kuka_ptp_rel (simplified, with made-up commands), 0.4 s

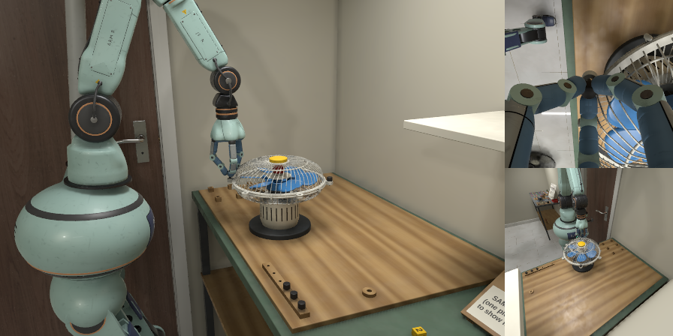R joints 4 9 136 1 30 25, 317 -23 176, 0 0 -100, 87 -50 0, 8, tips 0 -12 146, 10 6 146, -11 6 146. Torso joints 307. Base. Camera 18 -1115 494, 31 91 -27, 94 -33 -3

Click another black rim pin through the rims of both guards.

PTP_REL {A1 -0.02, A2 1.00, A3 0.24, A4 0.03, A5 -1.24, A6 -0.01}
GRIP(11.0)
